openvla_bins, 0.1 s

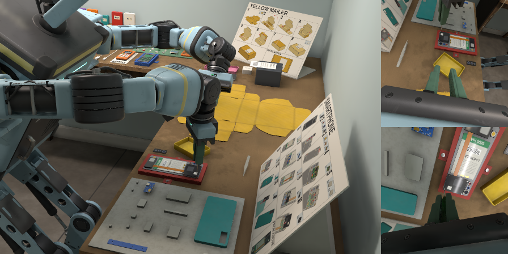R 21 85 1098, -4 88 48, -28 -47 84, 8. L 54 -57 1261, -24 93 -27, -95 -18 24, 20. Base. Camera 676, 4 -88 -48

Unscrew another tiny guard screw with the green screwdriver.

128 128 128 126 168 149 0 128 128 128 128 128 128 47 128 128 128
